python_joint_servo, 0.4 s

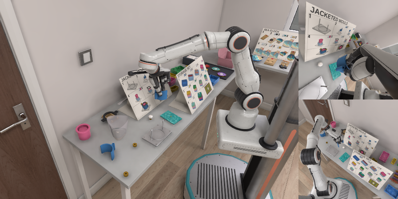R joints -18 19 89 -73 118 64, 548 30 243, -27 -4 -96, 6 -100 3, 2, tips 20 55 176, 33 77 178, 8 78 178, -15 61 80, -31 59 72. Torso joints 461. Base. Camera 381 1045 879, 19 -81 -56, -97 -23 1
arm.servo_j([-0.314, 0.337, 1.561, -1.278, 2.065, 1.108])
arm.gripper.move(0.002)
arm.move_thumb(0.020, 0.055, 0.176)
arm.move_index(0.033, 0.077, 0.178)
arm.move_middle(0.008, 0.078, 0.178)
arm.move_ring(-0.015, 0.061, 0.080)
arm.move_little(-0.031, 0.059, 0.072)
torso.move(0.461)
base.move(0.000, 0.000, 0.000)

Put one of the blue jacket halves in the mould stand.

arm.servo_j([-0.499, 0.464, 1.465, -1.234, 2.157, 1.220])
arm.gripper.move(0.000)
arm.move_thumb(0.024, 0.087, 0.162)
arm.move_index(0.030, 0.061, 0.171)
arm.move_middle(0.008, 0.063, 0.170)
arm.move_ring(-0.014, 0.060, 0.079)
